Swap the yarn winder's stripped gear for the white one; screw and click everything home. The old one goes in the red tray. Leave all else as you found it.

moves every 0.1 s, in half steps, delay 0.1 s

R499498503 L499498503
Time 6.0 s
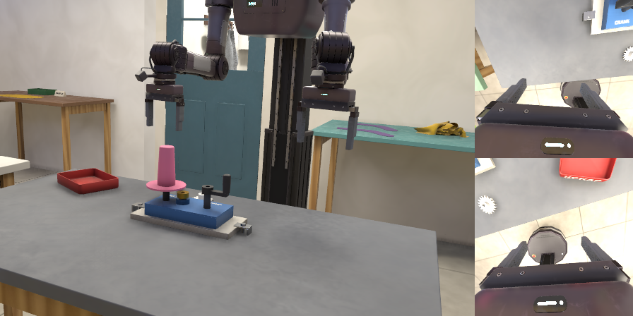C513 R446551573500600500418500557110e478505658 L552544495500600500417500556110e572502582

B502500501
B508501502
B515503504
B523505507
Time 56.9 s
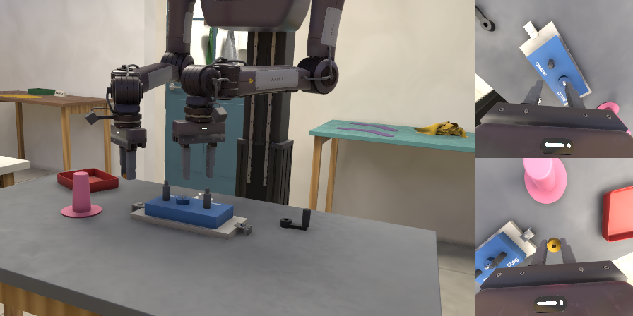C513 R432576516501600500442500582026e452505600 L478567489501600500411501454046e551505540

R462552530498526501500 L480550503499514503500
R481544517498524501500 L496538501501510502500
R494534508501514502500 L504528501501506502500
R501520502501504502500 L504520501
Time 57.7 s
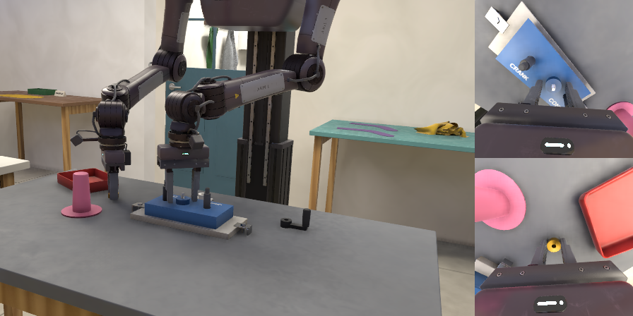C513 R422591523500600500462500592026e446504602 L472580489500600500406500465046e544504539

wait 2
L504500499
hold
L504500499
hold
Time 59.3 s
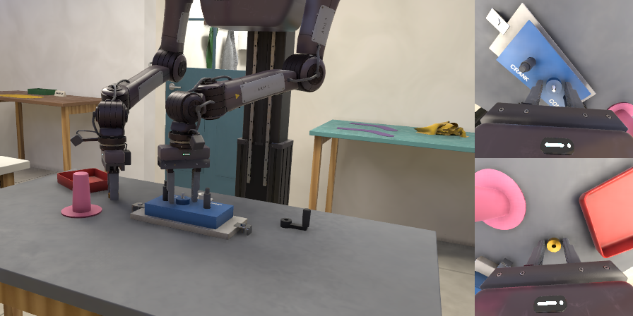C513 R422591523500600500462500592036e446504602 L472580488500600500406500465036e544504539

L503498501500500500468
hold
L501492502
L501482502
L503472501
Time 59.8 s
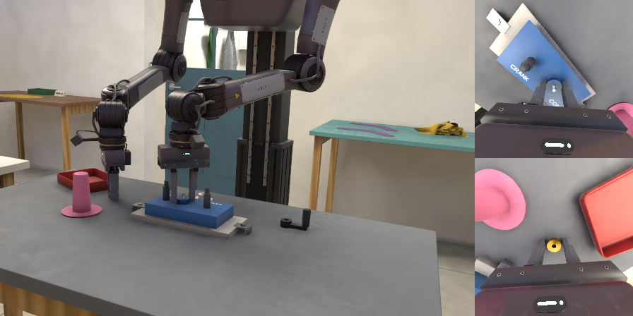C513 R422591523500600500462500592036e446504602 L472580488500600500406500465031e544504539

L502464499
R502488499 L503452501
R502472499 L503436501
R511454496500498500500 L503430501
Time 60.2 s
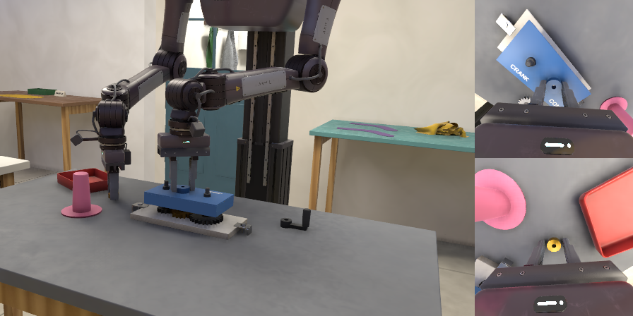C513 R422590523500600500462500592036e446504602 L472572488500600500406500465031e546504539

R525442487500494500500 L503432501
R543438472500492500500 L514444493500498500500
R562442459500492500500 L533462480
R574450450500490500500 L556478467500498500500
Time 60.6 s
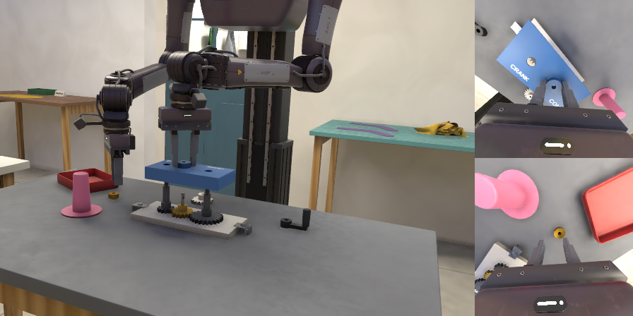C513 R427578520500600500458500591036e452505602 L473558488500600500406500465031e549505537

R579458447500490500500 L576488456500496500500
R582466445500492500500 L588494448500496500500
R582470445500492500500 L591500446
R582476445500492500500 L591504446499498498500
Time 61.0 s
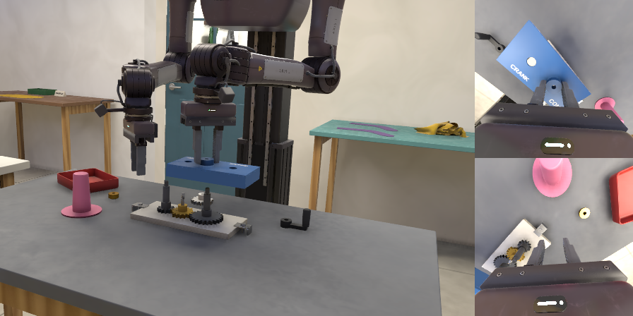C513 R446568506500600500451500587036e455505593 L491554477500600501407500462031e556505541

R584480443500490500500 L589504447499496498500
R581490446500490500500 L588506448500496500500
R579502448499492498500 L588508448498496501500
R564518458499492498500 L586508450
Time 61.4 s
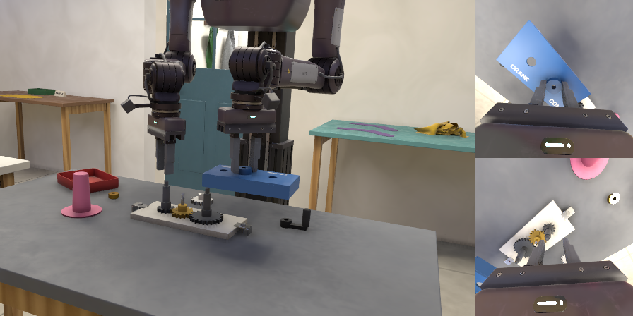C513 R462565495500600500446500584036e456505584 L509556466500600501408500460031e557505542

R540534475500492500500 L583508452499496498500
R519548489498494501500 L568508459
R504560499e481494477 L548504472
R497558503 L525500487500498500500
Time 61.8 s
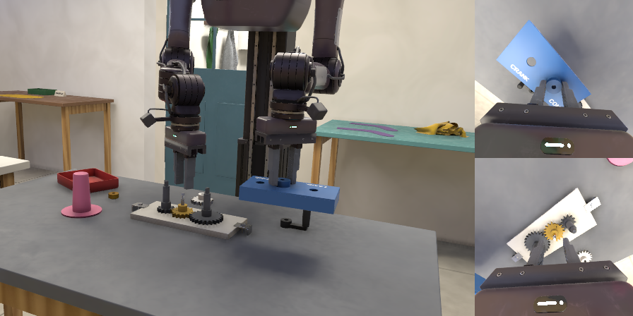C513 R473574488499600500441499581036e454503574 L528558454500600500409500458031e556505540

R498544505499500498500 L508498497
R499530503
R501522502
R501512502
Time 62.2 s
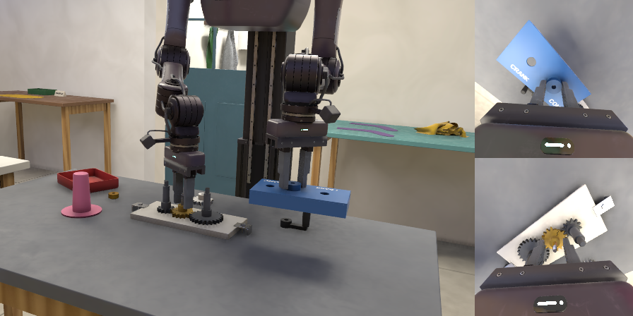C513 R472583488500600500441500581036e453502572 L530559453500600501409500457031e556505540

hold
hold
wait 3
L498496505
hold
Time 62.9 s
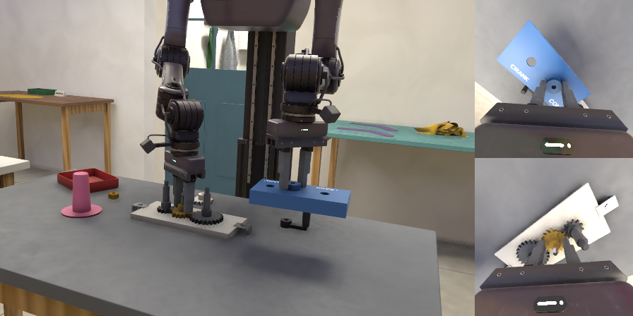C513 R472585488500600500441500581036e453502571 L530559453500600501410500457031e556505540

hold
L499498503
hold
R499500503500500500464
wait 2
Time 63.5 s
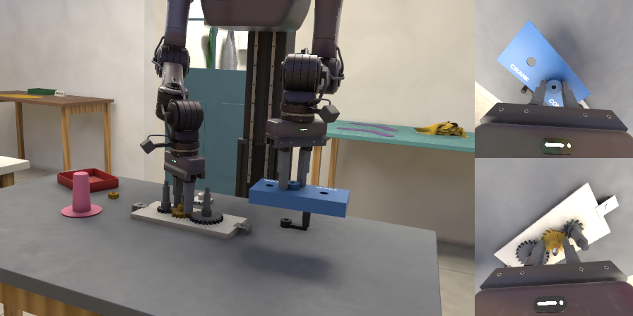C513 R472585488500600500441500581036e453502571 L530558453500600501410500457031e556505540

hold
hold
hold
hold
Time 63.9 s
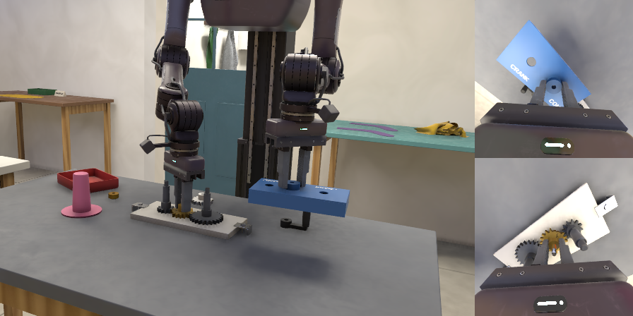C513 R472585488500600501441499581020e453502571 L530558454500600501410500457031e556505540

hold
R503492501
R501482502
R499472503
R499466504
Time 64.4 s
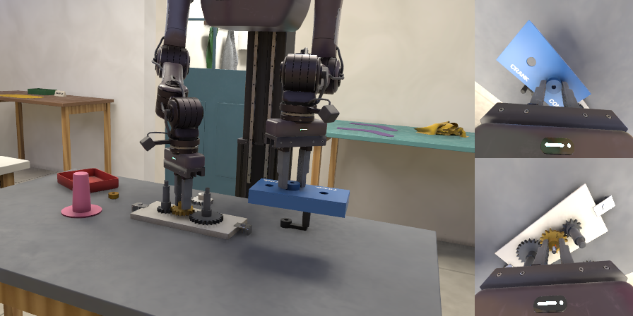C513 R472583488500600501441499581020e453502572 L530558453500600501410500457031e556505540

R499456504
R499442503
R498430505500502500500
R489424512500508500500
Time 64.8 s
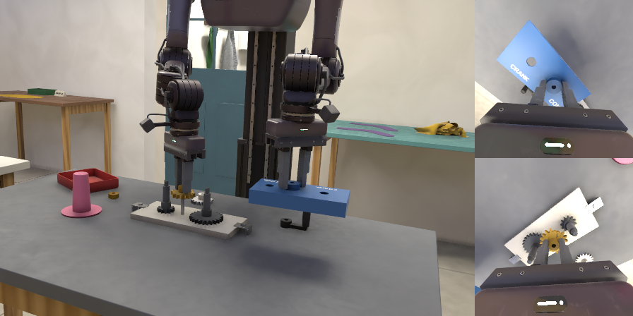C513 R472572489500600500441500581020e455503575 L530558453500600501410500457031e556505540

R473432525500514500500
R452450543500516500500
R433470558500518500500
R423488565500518500500
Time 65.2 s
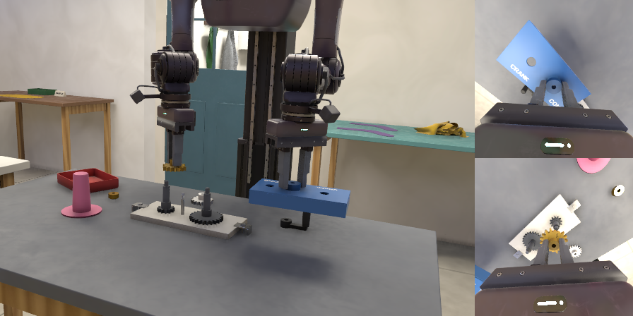C513 R464559495500600500450501587020e458505583 L530559453499600501410500457031e556505540

R420502569503518501500
R420512569503518501500
R422516566500518500500
R423520565500516500500
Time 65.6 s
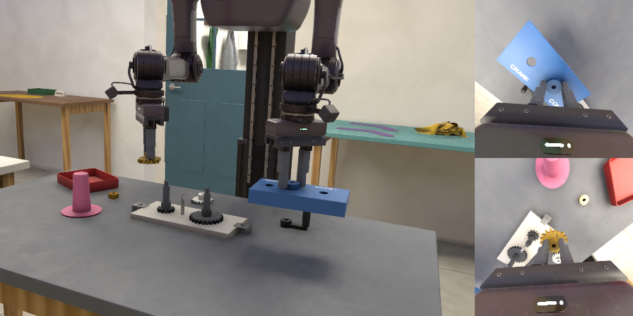C513 R446560510501600500463500593020e460505596 L530558454500600501410500457031e556505540

R425522565501516502500
R425524565501518502500
R425528565500518500500
R427530564498518501500
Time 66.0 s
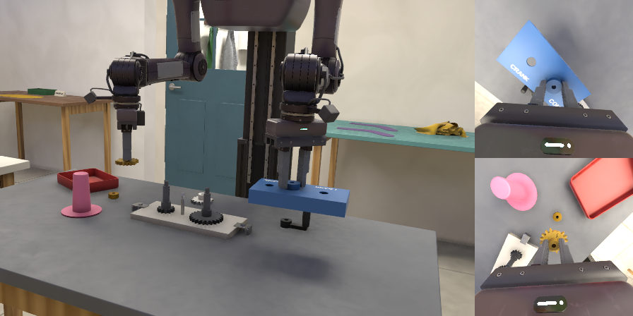C513 R429565524500600500476500597020e462504606 L530558454500600501410500457031e556505540

R427530564500518500500
R425532565501518502500e496500501
R428532562501518502500e489502500
R432530558500518500500e490500497
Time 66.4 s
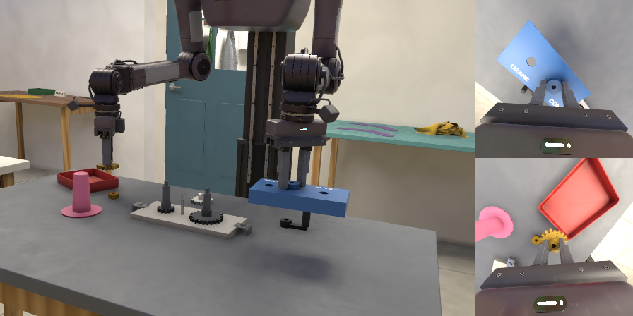C513 R412572538500600500489500599020e464504608 L530558454500600501410500457031e556505540

R445526549500518500500e492500494
R462520537501516502500
R478510521501512502500
R491502510500506500500
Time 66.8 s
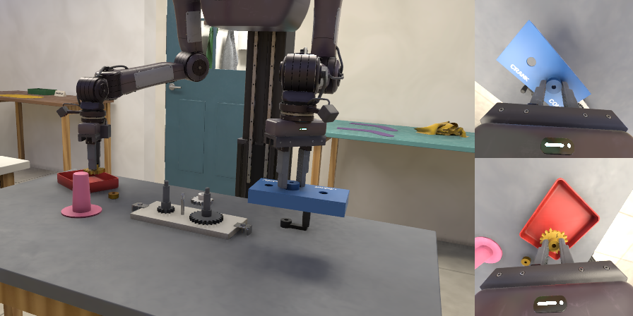C513 R401578547500600500502500600020e463504608 L529558454500600501410500457031e556505540

hold
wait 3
R503500501
hold
hold
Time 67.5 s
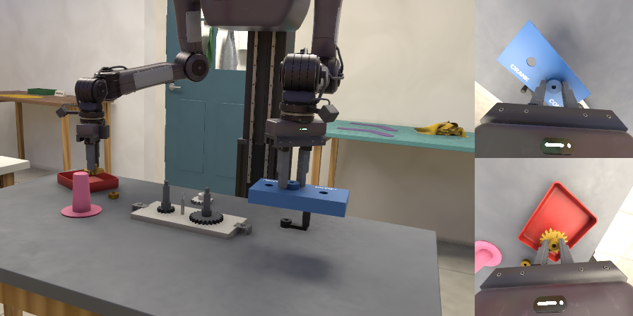C513 R401578547500600500504500600020e463504607 L530558454500600501410500457031e556505540

hold
R503514501
R503528501
R501532502
R499530503
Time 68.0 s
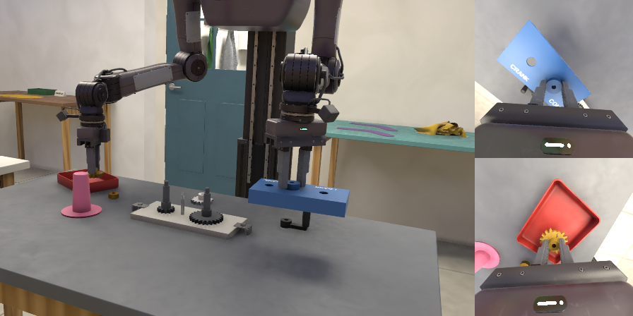C513 R401581547500600500504500600020e461504608 L530558454500600501410500457031e556505540

R501524502
R501516502
R503508501
hold
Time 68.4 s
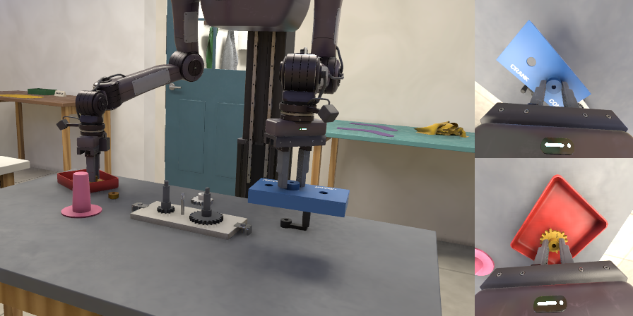C513 R401587548500600500504500600020e459504609 L529558454500600501410500457031e556505540

hold
hold
R501498502500500500520
hold
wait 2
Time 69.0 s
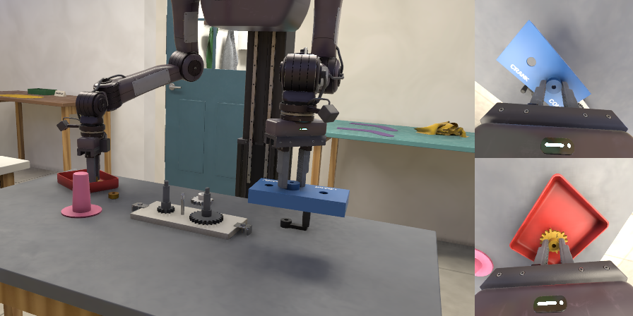C513 R401587548500600500504500600020e458504609 L530558454500600501410500457031e556505540

hold
hold
R502496499
R506482500
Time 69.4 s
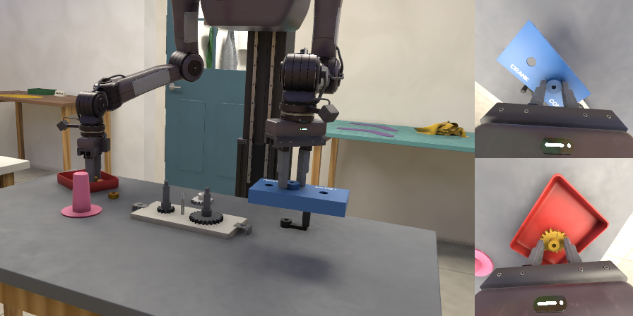C513 R401587548500600500504500600040e458504609 L530558454500600501410500457031e556505540

R516468497500498500500
R543464489500494500500
R570466482500494500500
R587474475500494500500
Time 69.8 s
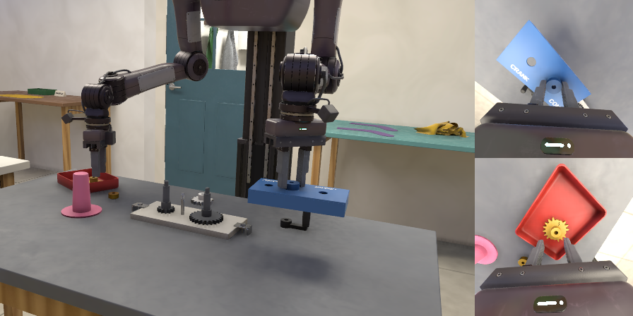C513 R408581545500600500501500600040e462503610 L529558454500600501410500457031e556505540

R596484472500494500500
R598490471500494500500
R597492470500494500500
R597496470500494500500
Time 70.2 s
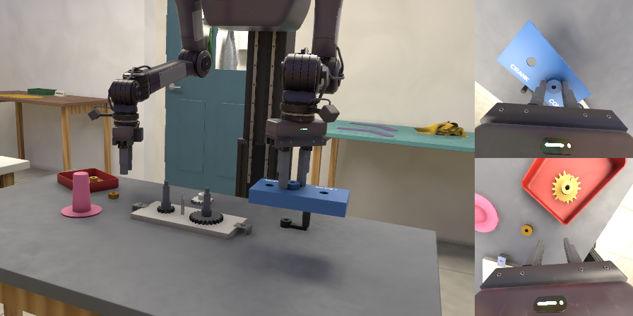C513 R429577539500600500496500600040e464501618 L530558454500600501410500457031e556505540

R597498470499494498500
R600498471497492499500
R600500471498494501500
R599502473500494500500
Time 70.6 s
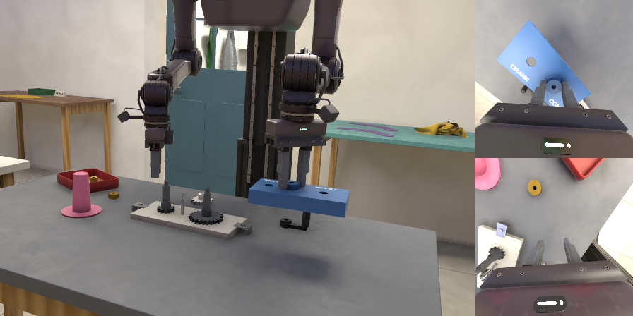C513 R451577532500600500491500600040e457500620 L530558453500600501410500457031e556505540

R598502471499494498500
R596502470499494498500
R588502473500492500500
R568502482500492500500
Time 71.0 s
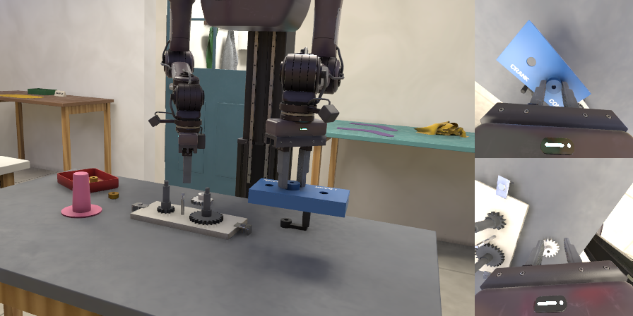C513 R472578526500600500487500599040e452503613 L530558453500600501410500457031e556505540

R545502488499494498500
R521500495
R506498500
hold
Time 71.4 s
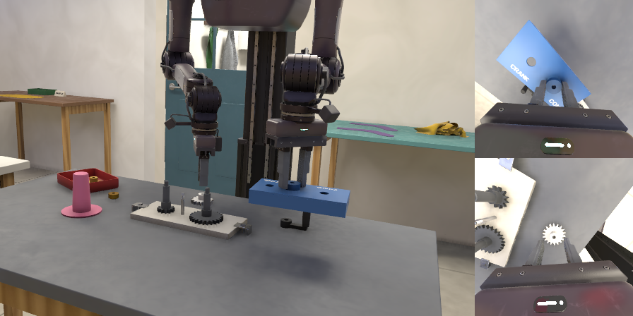C513 R481578523500600500483500599040e452504607 L530558453500600501410500457031e556505540

hold
hold
R501516502500492500500e493502492
R501532502500484500500
R497536503500486500500
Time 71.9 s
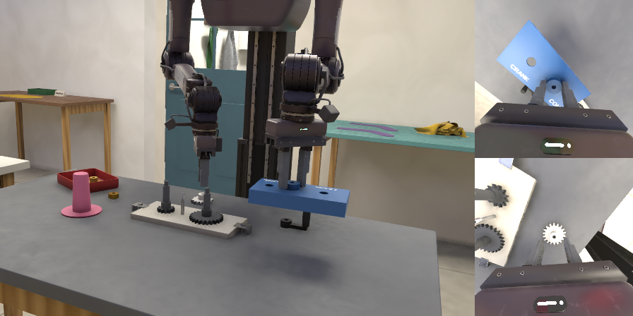C513 R481580523500600500481500598040e451504606 L530558454500600501410500457031e556505540

R499532503500492500500
R501526502500496500500
R501520502
hold
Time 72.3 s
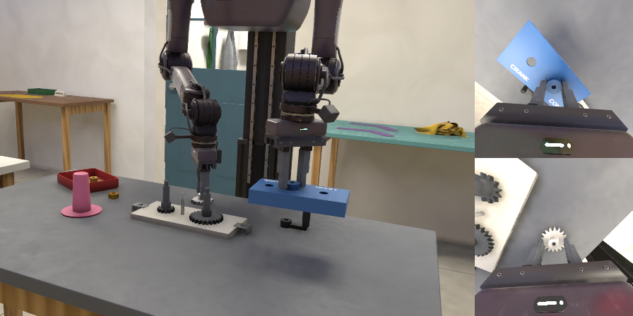C513 R481587523500600501474499596040e451505604 L530558453500600501410500457031e556505540

R499502503
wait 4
R501498502500500500460
hold
hold
hold
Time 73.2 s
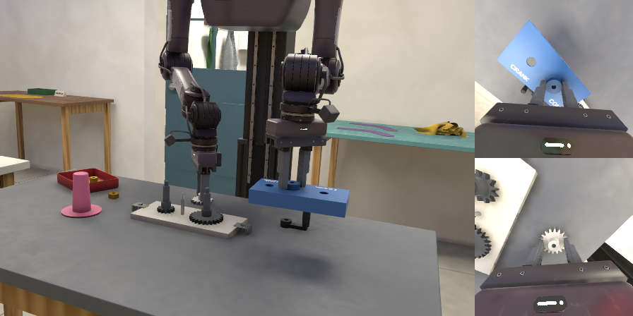C513 R481589523500600501474499596040e451505603 L530558453500600501410500457031e556505540

hold
hold
hold
hold
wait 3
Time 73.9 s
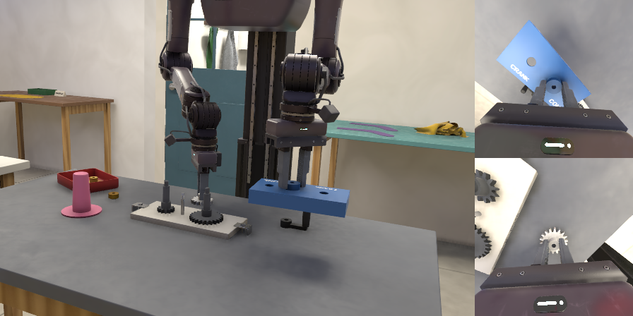C513 R481589523500600501474499596020e451505603 L530558453500600501410500457031e556505540

hold
R498492501498498501500
R497478499498496501500
R496462489500492500500
R491450469500486500500
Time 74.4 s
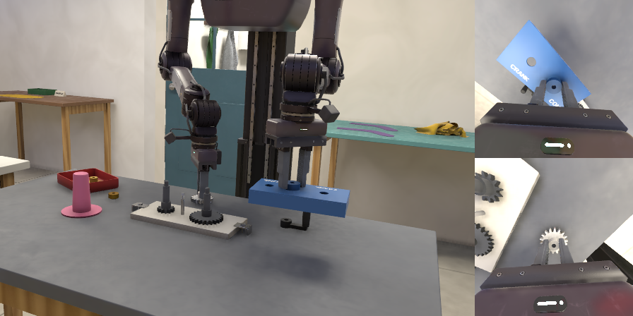C513 R480586523500600500472500596019e450505604 L530558453500600501410500457031e556505540

R486444448500482500500
R482444432500482500500
R479448423500482500500
R478454419500482500500
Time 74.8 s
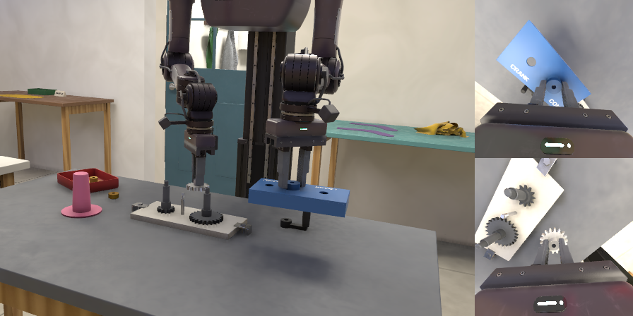C513 R478575512500600500460500592019e453505598 L530558454500600501410500457031e556505540

R479464423500482500500
R481476428500482500500
R484492442500484500500
R489508464498486501500
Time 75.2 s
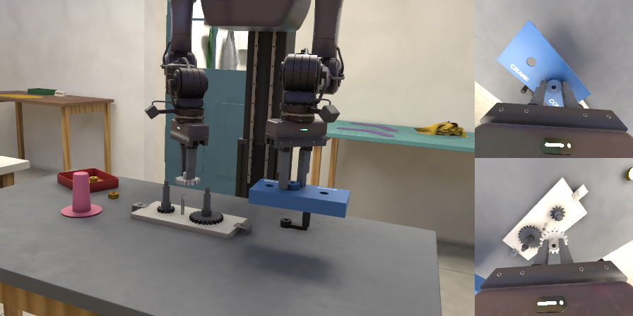C513 R473567494500600501448500585019e457505582 L530559453500600501410500457031e556505540

R495518485498488501500
R497520499
R499514503
hold
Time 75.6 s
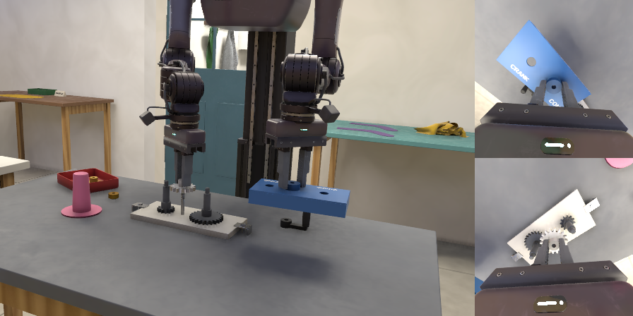C513 R472571488500600500441500581019e456503576 L530558453500600501410500457031e556505540

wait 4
R499498503
hold
hold
hold
R499500504
R499502504
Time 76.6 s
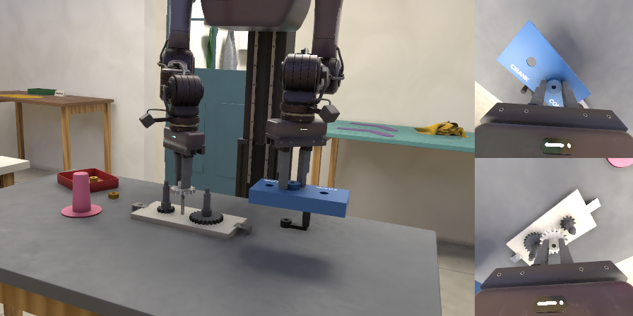C513 R472571488500600500441500581019e456503576 L530558453500600501410500457031e556505540

R499504503
R499506503
R499508503
R499512503
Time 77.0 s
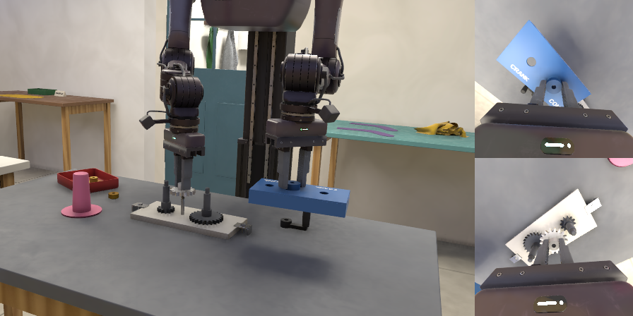C513 R472572489500600500441500581019e456503576 L530558453500600501410500457031e556505540

R499512503
R499508503
R499508503
R499510503
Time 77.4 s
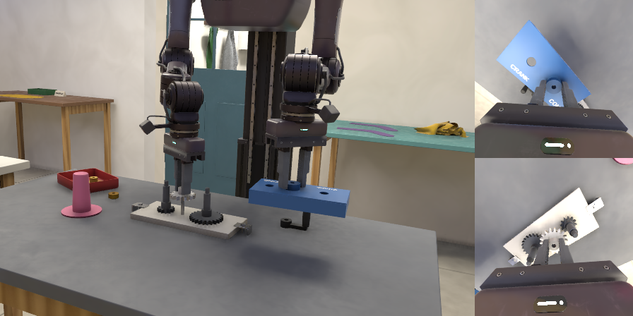C513 R472575489500600500441500581019e456503576 L530559453500600501410500457031e556505540

R499510503
R499508503
R499508503
R499508503
